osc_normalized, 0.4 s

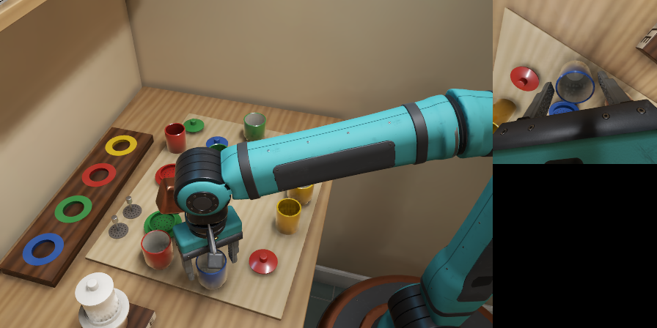R 444 305 65, 0 -1 -100, 50 87 -1, 76. Camera 125 653 768, 41 -60 -69, -83 -56 0

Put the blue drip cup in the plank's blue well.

[-0.001, 0.000, -0.003, 0.006, -0.009, 0.000, 0.07]
